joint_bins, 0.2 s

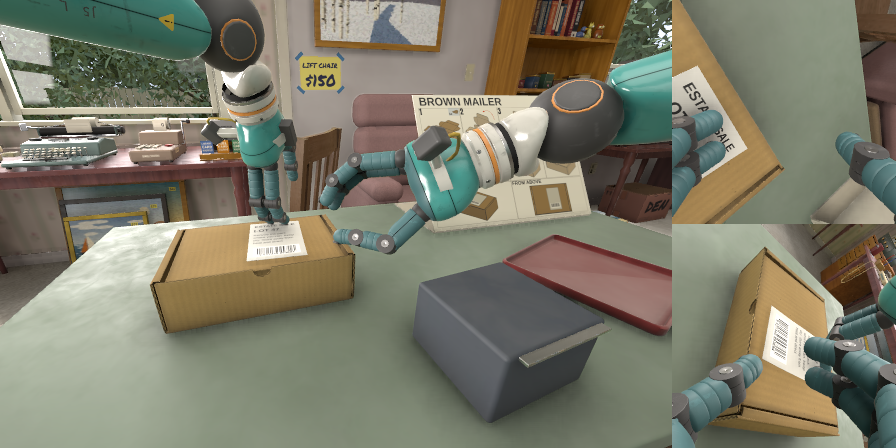R joints 65 78 -66 116 119 -12 -13, 495 -110 128, 38 81 -45, 68 9 73, 28, tips 0 -23 146, 12 21 146, -12 22 147. L joints 101 28 -78 72 -115 59 45, 650 -60 115, 47 -23 -85, 76 -39 53, 76, tips 0 44 146, 12 -49 148, -12 -48 147. Torso joints 437. Base. Camera 193 -24 250, 89 -24 -39, -26 -97 0

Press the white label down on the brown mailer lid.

110 139 153 132 144 115 113 71 128 127 128 128 130 128 128 130 128 124 125 126 125 124 124 129 144 128 128 128 128 129 128 128 129 128 128 128 128 128
